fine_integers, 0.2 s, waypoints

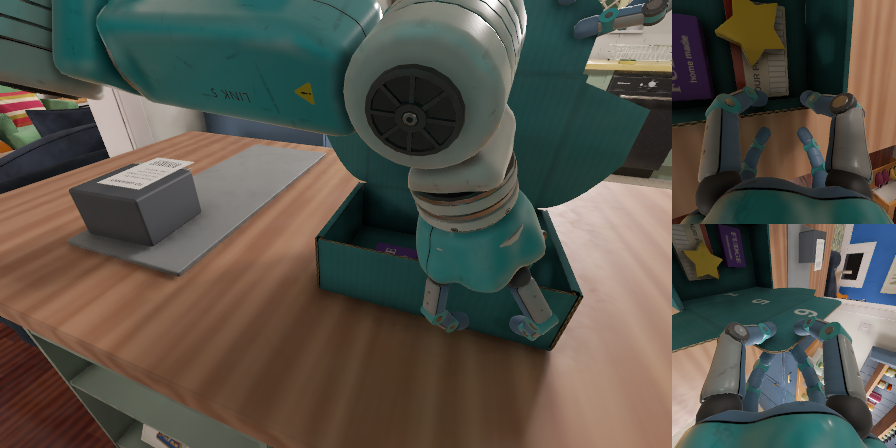R 579 -64 1124, -2 79 -62, 73 43 53, 29, tips 0 -21 123, 24 0 123, 0 22 124, -24 0 123. L 401 -28 903, 35 -33 -88, 61 -63 48, 51, tips 0 32 123, 32 0 123, 0 -32 123, -32 0 123. Base. Head 20 31. Camera 161 31 1104, 80 29 -52, 34 -94 0
57859,-6391,112430,-10048,-23325,-11239,2927,0,-2085,12348,2364,0,12329,0,2182,12367,-2362,0,12318,40077,-2809,90279,24762,10071,2781,5142,0,3249,12330,3235,0,12298,0,-3234,12319,-3219,0,12298,0,0,0,3509,5482

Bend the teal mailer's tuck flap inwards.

57824,-5509,111770,-10130,-23356,-11143,1100,0,-1107,12352,1535,0,12336,0,1198,12378,-1583,0,12324,40072,-2808,90291,24760,10069,2781,5159,0,3272,12343,3270,0,12306,0,-3238,12318,-3223,0,12297,29,0,-1,3502,5482
